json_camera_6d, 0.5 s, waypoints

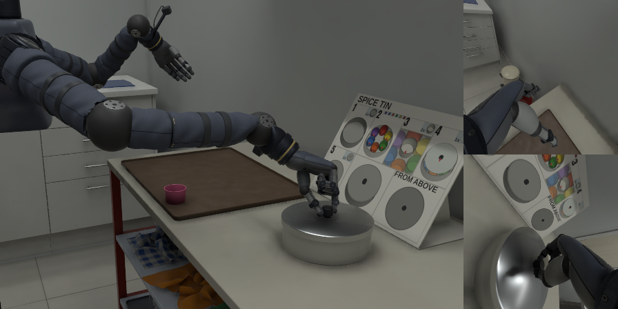R 201 116 1105, 23 96 -15, 95 -20 23, 7, tips 13 32 123, 15 63 125, 7 45 63, -10 43 56, -22 42 51. L -143 -281 1736, 74 67 1, 4 -2 -100, 96, tips 15 12 123, 21 -106 124, 4 -106 125, -13 -107 122, -28 -104 102. Base. Camera 501, 0 -96 -28
{"right": {"position": [0.201, 0.116, 1.105], "rotation": [-0.192, 0.196, 0.962, 0.953, -0.195, 0.230], "gripper": 0.007, "thumb": [0.013, 0.032, 0.123], "index": [0.015, 0.063, 0.125], "middle": [0.007, 0.045, 0.063], "ring": [-0.010, 0.043, 0.056], "little": [-0.022, 0.042, 0.051]}, "left": {"position": [-0.143, -0.281, 1.736], "rotation": [0.671, -0.741, 0.038, 0.036, -0.019, -0.999], "gripper": 0.096, "thumb": [0.015, 0.012, 0.123], "index": [0.021, -0.106, 0.124], "middle": [0.004, -0.106, 0.125], "ring": [-0.013, -0.107, 0.122], "little": [-0.028, -0.104, 0.102]}, "base": [0.000, 0.000, 0.000]}

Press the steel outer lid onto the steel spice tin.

{"right": {"position": [0.197, 0.141, 1.113], "rotation": [-0.201, 0.193, 0.960, 0.955, -0.180, 0.237], "gripper": 0.000, "thumb": [0.020, 0.069, 0.105], "index": [0.024, 0.023, 0.104], "middle": [0.007, 0.045, 0.063], "ring": [-0.010, 0.043, 0.056], "little": [-0.021, 0.042, 0.051]}, "left": {"position": [-0.140, -0.281, 1.735], "rotation": [0.673, -0.739, 0.038, 0.037, -0.018, -0.999], "gripper": 0.096, "thumb": [0.015, 0.012, 0.123], "index": [0.021, -0.106, 0.124], "middle": [0.004, -0.106, 0.125], "ring": [-0.013, -0.107, 0.122], "little": [-0.028, -0.104, 0.102]}, "base": [0.000, 0.000, 0.000]}
